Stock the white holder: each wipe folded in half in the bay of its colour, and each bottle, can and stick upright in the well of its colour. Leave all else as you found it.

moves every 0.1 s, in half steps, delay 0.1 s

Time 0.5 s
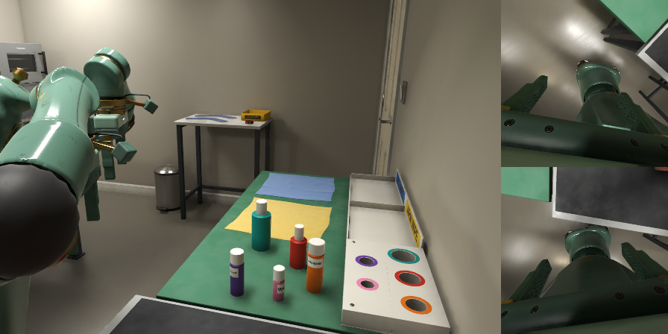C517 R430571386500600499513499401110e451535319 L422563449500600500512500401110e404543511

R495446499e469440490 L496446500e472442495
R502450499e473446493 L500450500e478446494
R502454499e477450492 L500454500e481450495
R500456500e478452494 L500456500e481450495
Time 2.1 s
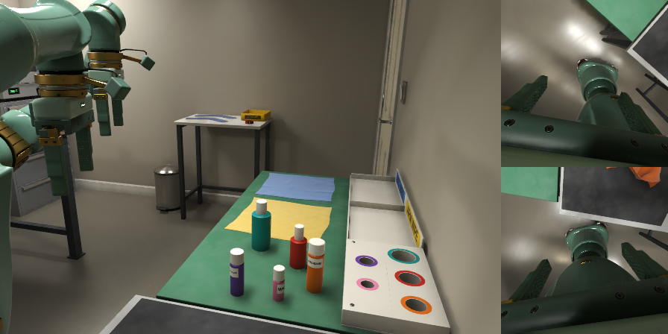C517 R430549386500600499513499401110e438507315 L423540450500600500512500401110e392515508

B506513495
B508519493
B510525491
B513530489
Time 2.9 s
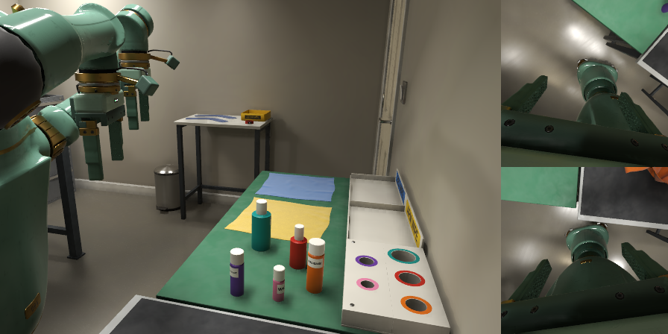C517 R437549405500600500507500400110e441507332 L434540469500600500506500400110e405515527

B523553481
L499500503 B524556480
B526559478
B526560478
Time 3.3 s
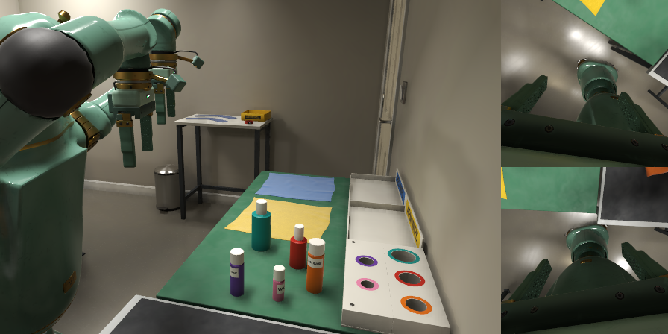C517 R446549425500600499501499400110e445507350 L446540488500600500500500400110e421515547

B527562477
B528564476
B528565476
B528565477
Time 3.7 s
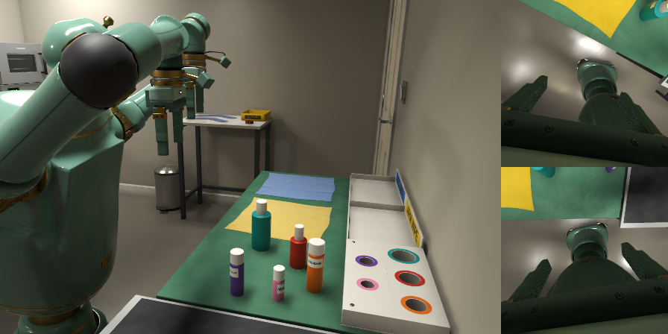C517 R458549446500600500494500400110e451507371 L462540509500600500493500400110e441515570

B528563477
B527562477
B526561478
B525559479
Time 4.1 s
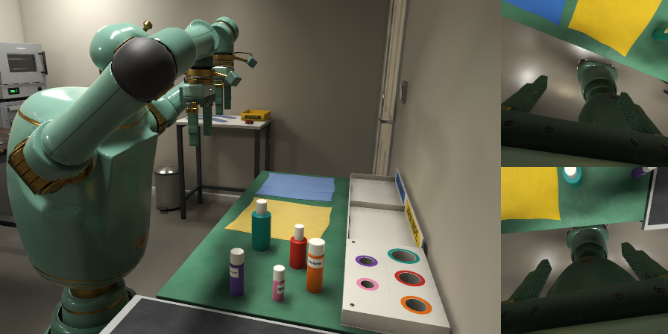C517 R471549467500600500487499401110e459507393 L480540530500600500486500401110e463515592

B524555480
B523553480
R499500498 B522550481
B520546483
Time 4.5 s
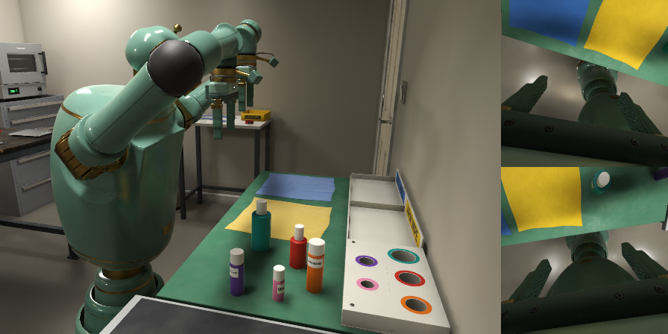C517 R483549484500600499481499402110e467507412 L496540546500600500480500402110e484515610

B517541486
B515536487
B513530489
B511526491
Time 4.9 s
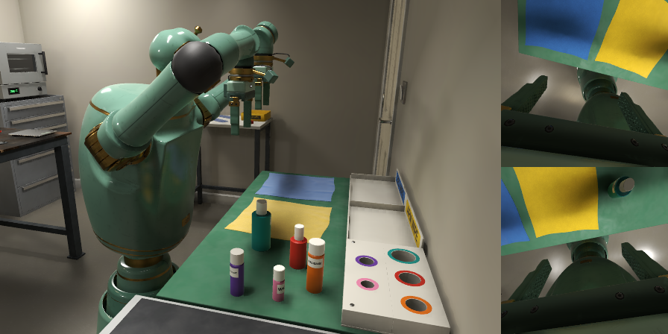C517 R493549496500600499476499403110e474507425 L509540558500600500476500403110e500515622

B509520492
B506514495
B503509497
hold
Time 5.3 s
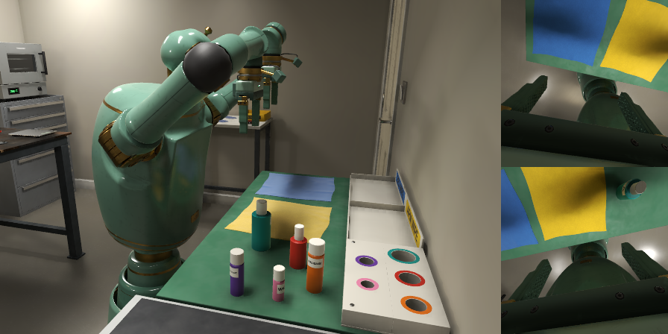C517 R498549501500600499474499403110e478507432 L515540563500600500474500403110e508515628

hold
hold
hold
hold
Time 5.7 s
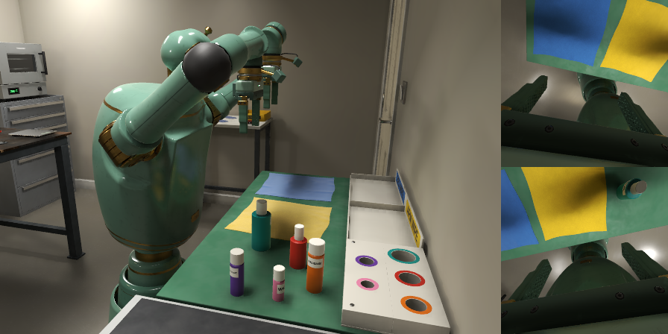C517 R498549501500600500474499403110e478507432 L515540563500600500474500404110e509515628

hold
hold
hold
R498500501501500502500
R496500505504500502500
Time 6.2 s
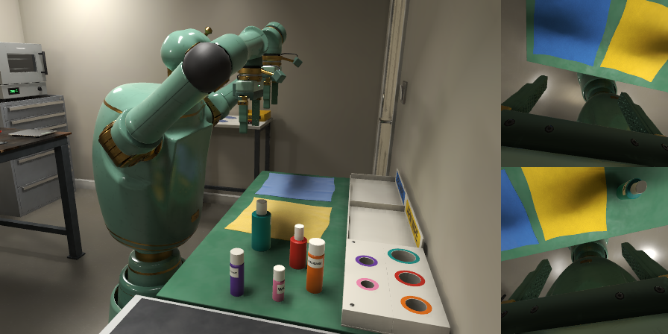C517 R498549501500600500474499403110e478507432 L515540563500600500474500404110e509515628

R493500508509500504500e498504492
R491502512513500506500e496504489
R488500516518500508500e498510485
R484498521523500512500e498514480
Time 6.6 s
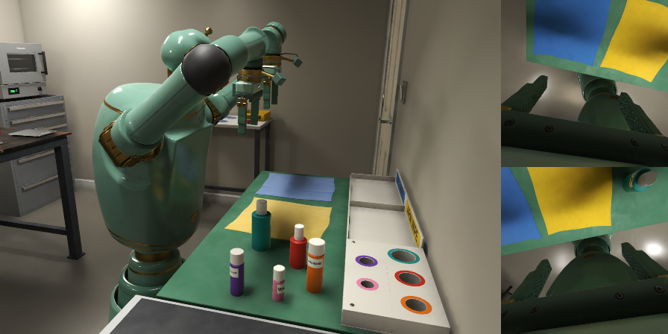C517 R496549503496600507474506404110e478507431 L515540563500600500474500404110e509515628

R480496525527502514500e495512480
R479492528532504516500e496518477
R478486534536506518500e496522472
R475478537541508523500e495524471
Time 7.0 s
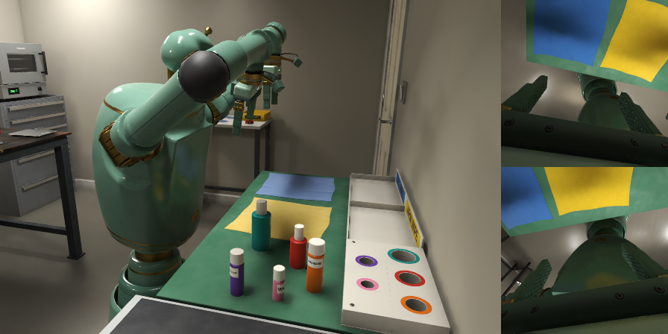C517 R492548509485595529471524407110e477511427 L515540563500600500474500404110e509515628

R477466541547512526500e491524468
R481456543551518528500e489528465
R486444540554522533500e489532465
R495430535556526537500e487532466
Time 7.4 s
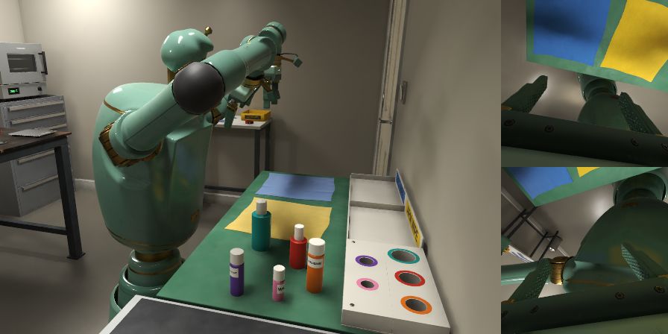C517 R488540518473574561454546424110e475516420 L515540563500600500474500404110e509515628

R510418529557532543500e484532465
R524408518559536546500e483538463
R544404504560542551500e480542461
R562404487559546558500e476540463
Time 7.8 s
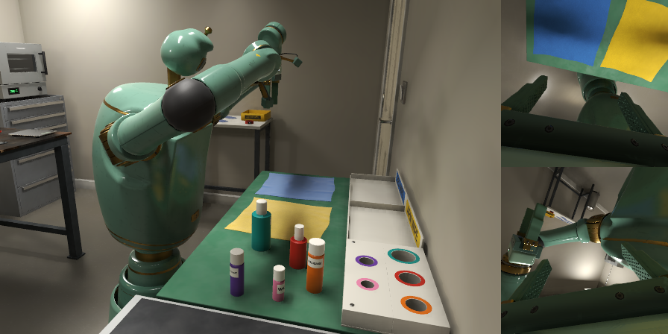C517 R491522524475532592423551462110e472522412 L515540563500600500474500404110e509515628

R583410468559550565500e472540461
R602422448557554573500e469538463
R616444428554556582500e468540465
R625470409553556587500e468540468
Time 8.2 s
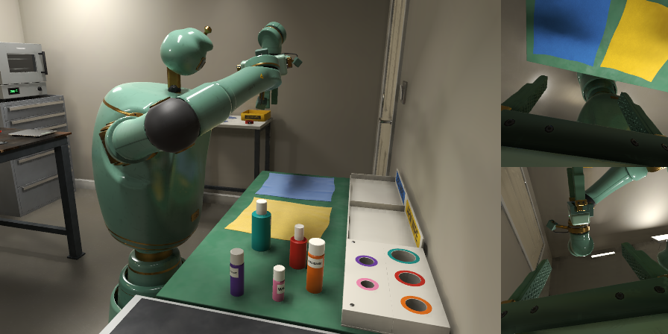C517 R511503516510486599401508511110e466530405 L515540563500600500474500404110e509515628

R627500392554554593500e466540469
R616530382555552598500
R602560376555550602500
R581584377556548604500
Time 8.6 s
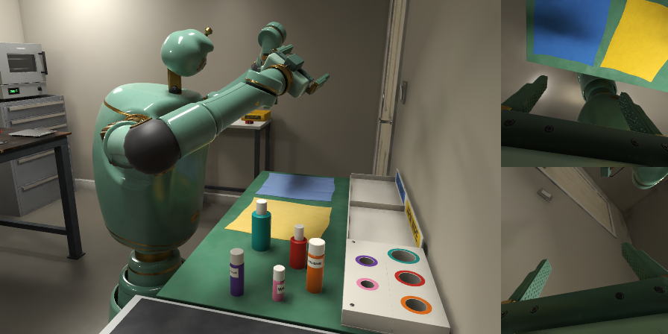C517 R538506492562477575434433534110e458538398 L515540563500600500474500404110e509515628

R556600382557546601500e463526480
R529606391560546599500e469522486
R503606399562546598500e470520488
R480598414561546589500e471514489
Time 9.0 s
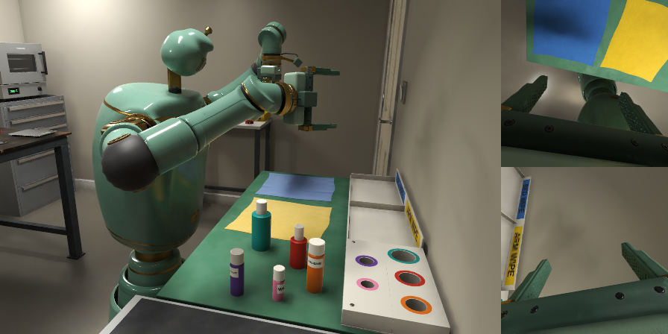C517 R548528467588511545511401504110e450544394 L515540563500600500474500404110e509515628

R466584430557546578500e473512490
R456570440553544571500e477510492
R448560447547544565500e481506495
R443550454540544557500e481502495
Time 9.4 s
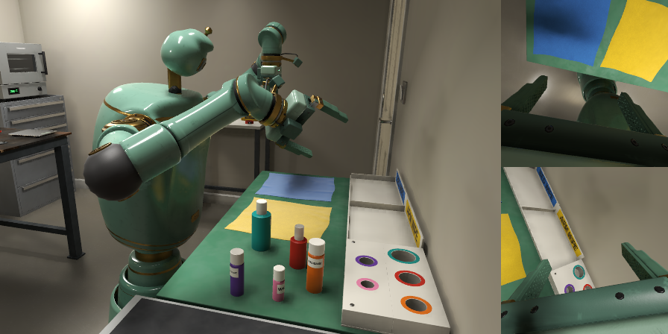C517 R541545452583547529555430454110e444547392 L515540563500600500474500404110e509515628

R443542461536542551500e485502497
R444534468532540546500e486502496
R443528470527538542500e486502496
R445522474521534536500e486504496
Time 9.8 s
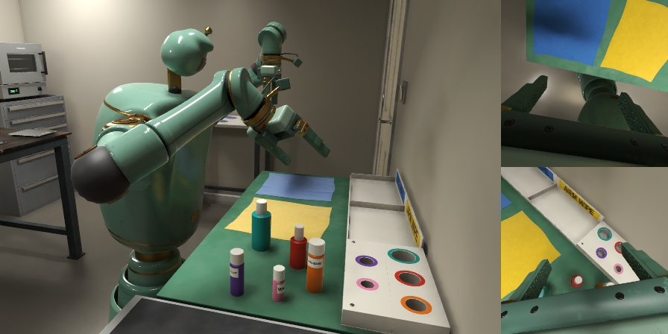C517 R528554443569569521555468423110e439548391 L515540563500600500474500404110e509515628

R449518476518532531500e487502498
R452514477514530529500e490500499
R458512480510526524500e492502498
R465510483509522520500e496502500
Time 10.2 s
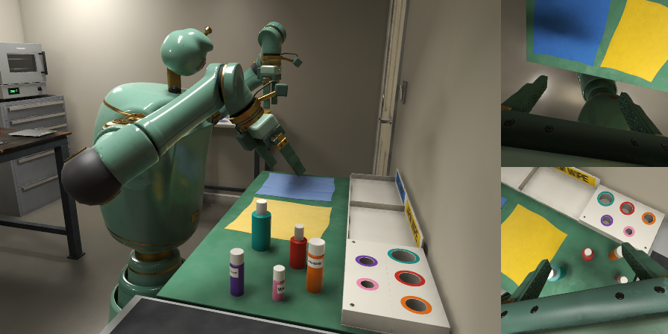C517 R518558438556581516540490409110e436548390 L515540563500600500474500404110e509515628

R469506486507518517500e496500500
R474504487505516513500e496498500
R481502490503512510500e498498501
R485502495502508508500
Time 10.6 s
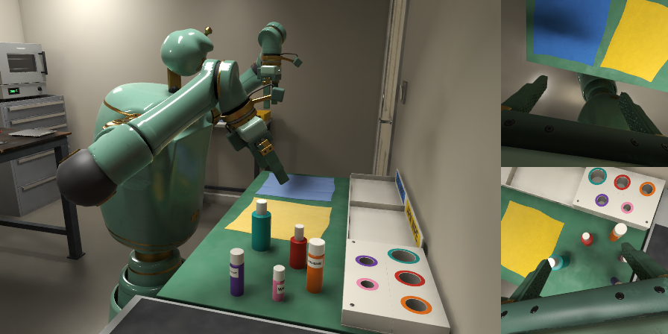C517 R511560435549586513528499404110e434549390 L515540563500600500474500404110e509515628

hold
R497500499
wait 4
R498498501
hold
hold
R494504494500502500496
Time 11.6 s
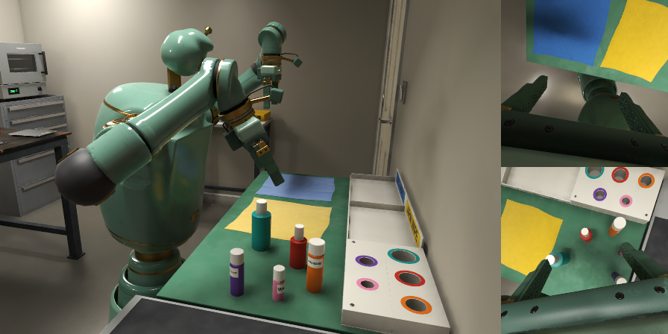C517 R510560434547588512526500403110e434548390 L515540563500600500474500404110e509515628

R487512486500502500486
R478526474
R469536463500500500486
R458546452
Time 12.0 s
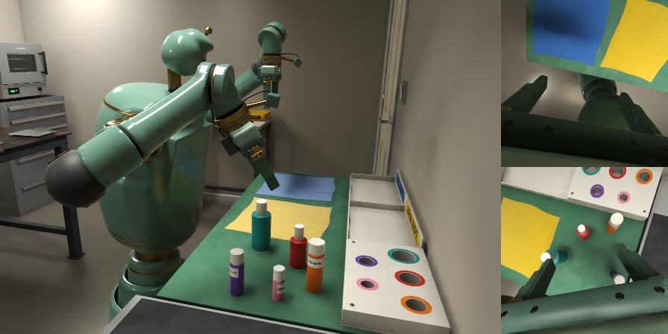C517 R507563431547588512525500403096e428549389 L515540563500600500474500404110e509515628

R454552446500500500486
R453554444
R453552444498500501490
R456550449
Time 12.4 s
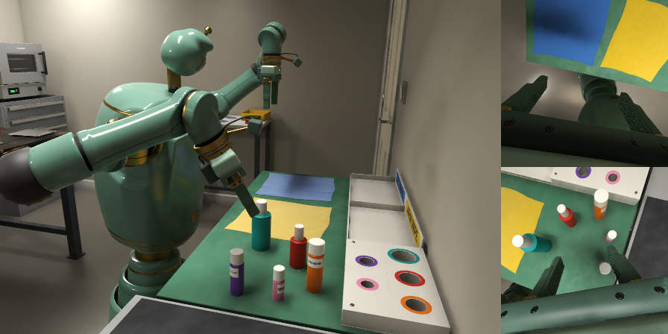C517 R499574420547588512525500403068e407548391 L515540563500600500474500404110e509515628

R464542458501500502496
R476528470
R484518481
R491508492
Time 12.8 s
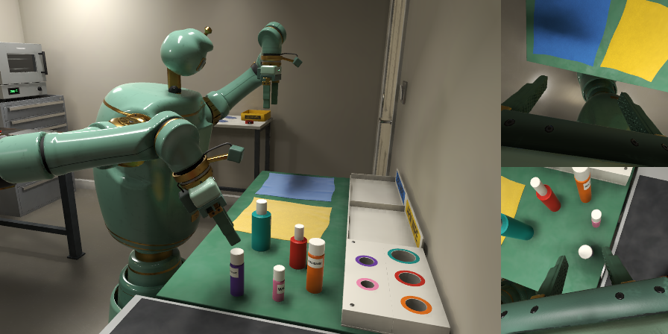C517 R491584410546588513525501403054e394544396 L515540563500600500474500404110e509515628

hold
hold
hold
R506512503
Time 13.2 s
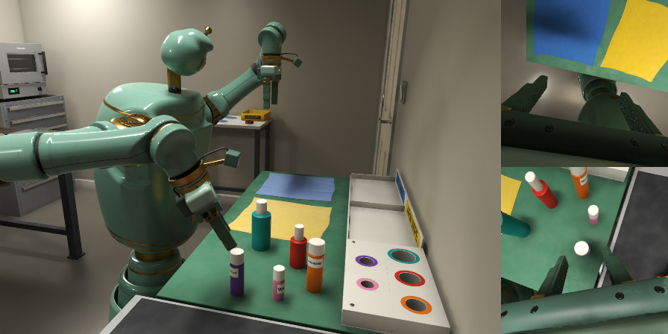C517 R490585409546588512525501403054e392543396 L515540563500600500474500404110e509515628

R514528508
R520544511
R521554513
R515554510
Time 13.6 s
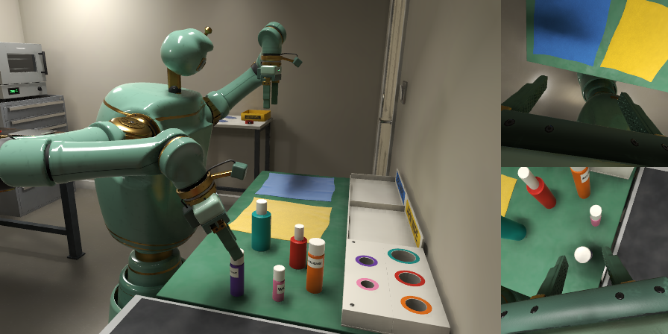C517 R494592411546588512525501403054e395544395 L515540563500600500474500404110e509515628

R510548506
R506536503499500498500
R503526501
R500512500
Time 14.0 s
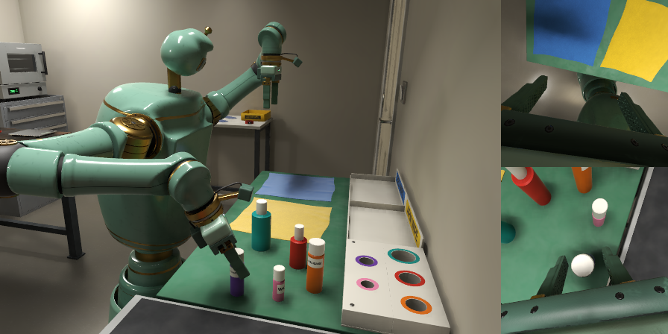C517 R496602412546588512525500403054e399546393 L515540563500600500474500404110e509515628

hold
R498500501
hold
R498500501500500500465
hold
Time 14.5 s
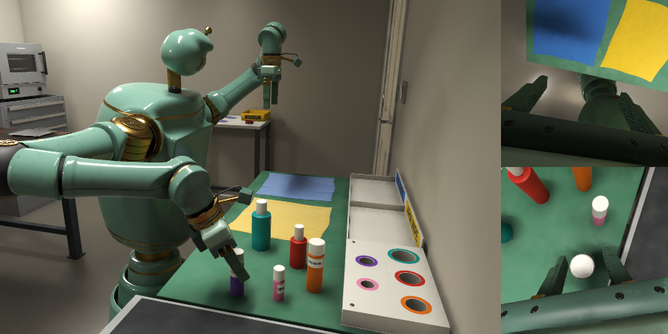C517 R496603412546588512525500403049e399546393 L515540563500600500474500404110e509515628

hold
R500498500
hold
hold
R498498501500500500490
hold
hold
R500500500
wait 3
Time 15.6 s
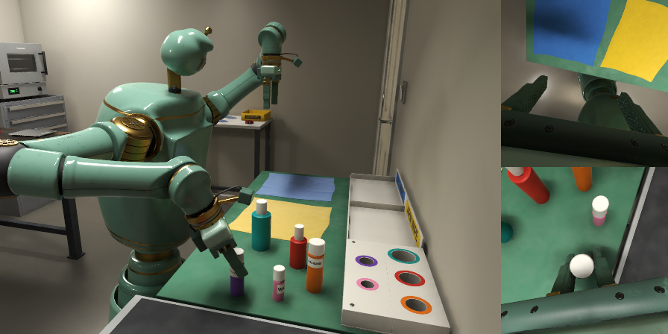C517 R496603412546588512525500403027e399546393 L515540563500600500474500404110e509515628

R500486500500502500500
R500472500
R500450500500506500500
R500428500500508500500
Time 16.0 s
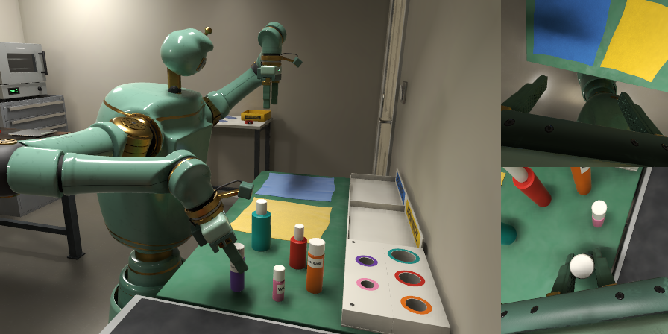C517 R496599412546588512524500403027e399546393 L515540563500600500474500404110e509515628

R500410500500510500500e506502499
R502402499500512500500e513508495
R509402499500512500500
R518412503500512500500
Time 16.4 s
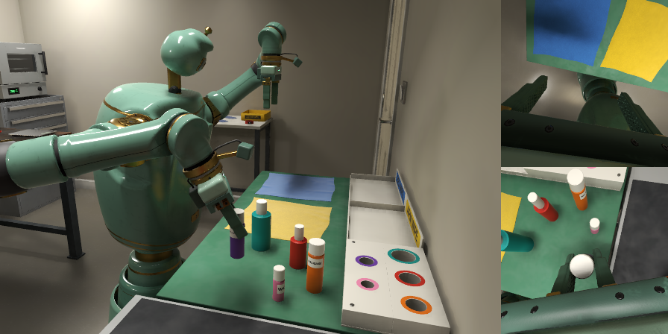C517 R496579412547588507515500401027e399546393 L515540563500600500474500404110e509515628

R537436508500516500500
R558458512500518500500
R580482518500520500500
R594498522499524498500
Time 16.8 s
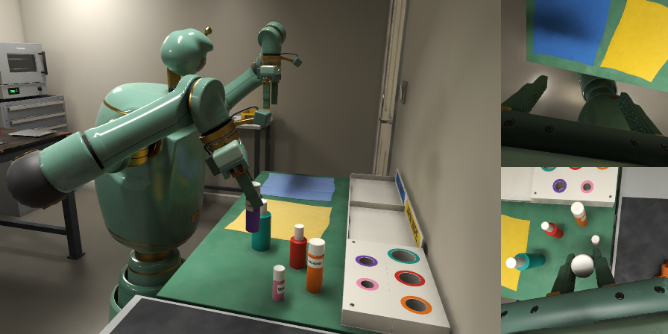C517 R506567414547588502503500400027e415549390 L515540563500600500474500404110e509515628

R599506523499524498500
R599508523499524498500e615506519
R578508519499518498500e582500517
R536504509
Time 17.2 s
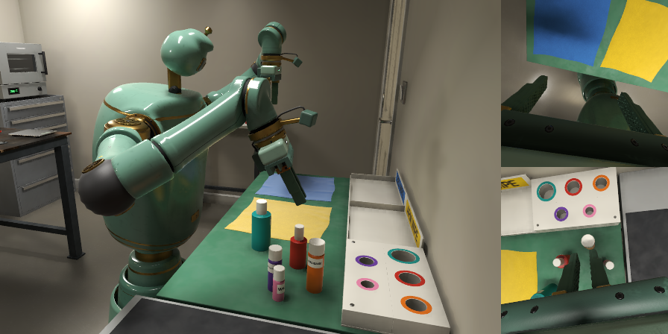C517 R527568419547588494486500401017e442553391 L515540563500600500474500404110e509515628

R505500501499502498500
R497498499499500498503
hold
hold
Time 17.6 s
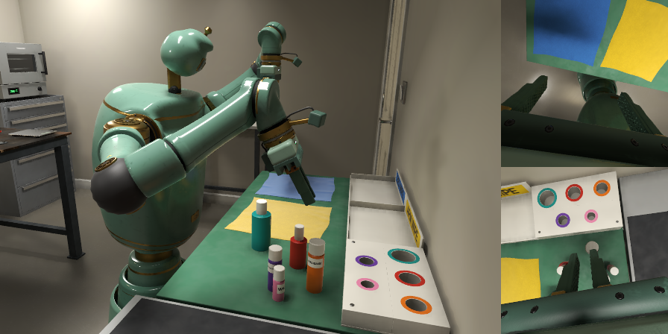C517 R529569419547588492484500401020e446553392 L515540563500600500474500404110e509515628

R497502499500504500500
R493504500500508500504
R488510500500516500500
R486516499500522500505
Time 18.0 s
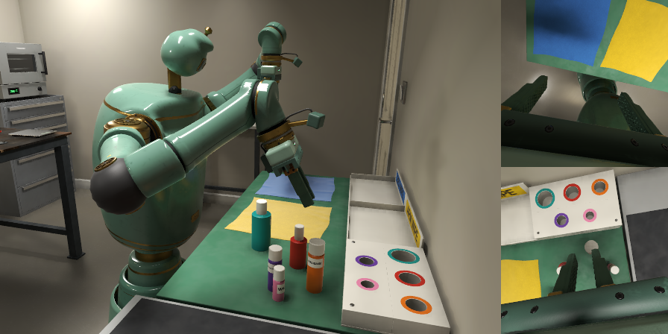C517 R529570419547588490479500402024e446553392 L515540563500600500474500404110e509515628

R481520499500528500500
R478524499500532500505
R476526498500532500500
R477526500500532500505
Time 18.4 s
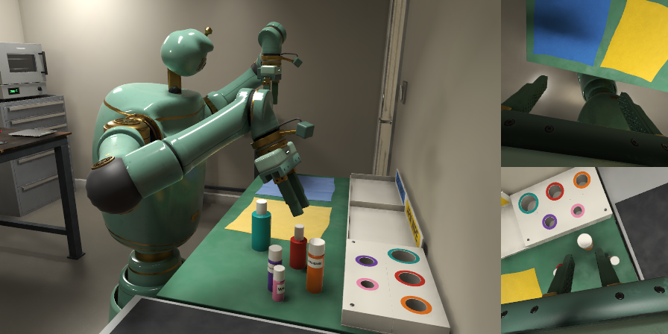C517 R525575419544588480459500409034e444553392 L515540563500600500474500404110e509515628

R477524500500532500500
R477524500500534500505
R477524500500534500500
R477524500500532500505
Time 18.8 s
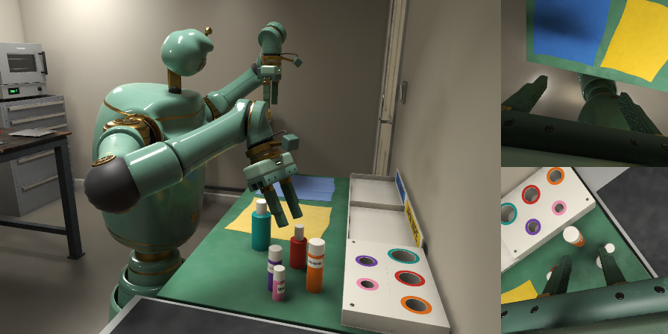C517 R520580419537588470437500422044e444552392 L515540563500600500474500404110e509515628

R477524500500532500500
R477524500500532500504
R479522500500530500500
R482518501500524500500
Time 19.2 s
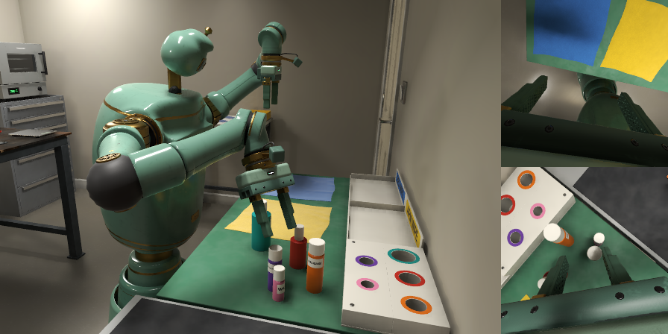C517 R515586418529588462420501440053e445551392 L515540563500600500474500404110e509515628

R487512501500518500500
R491508501500510500500
R496504500501504502500
R497500499
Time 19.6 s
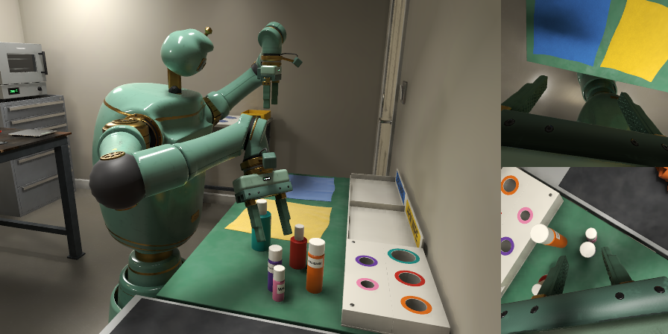C517 R512589419524588459414500450053e446551392 L515540563500600500474500404110e509515628

hold
hold
R500514493
R503534485
R506550478
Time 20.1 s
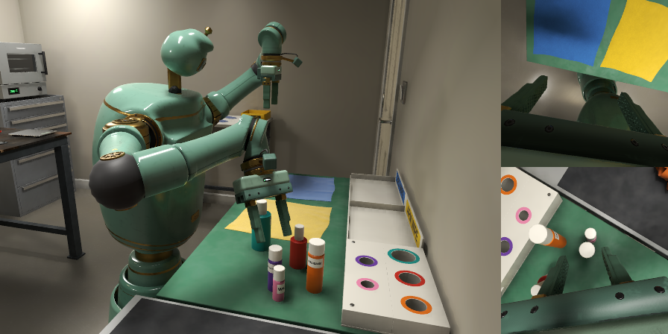C517 R512590418524588459413500450053e445551392 L515540563500600500474500404110e509515628

R506556478497500499500
R503548485
R500532493500500500500
R501516497
